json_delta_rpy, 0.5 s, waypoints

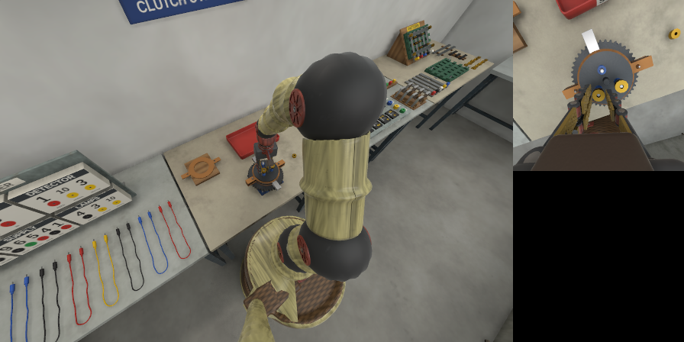R 403 -140 150, 0 0 -100, -34 -94 0, 30. Camera 33 152 880, 44 -29 -85, -55 -83 0

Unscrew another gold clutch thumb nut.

{"arm": {"position": {"x": -0.1, "y": 0.0, "z": 0.2}, "rotation": {"roll": -0.2, "pitch": 0.1, "yaw": -62.2}}}
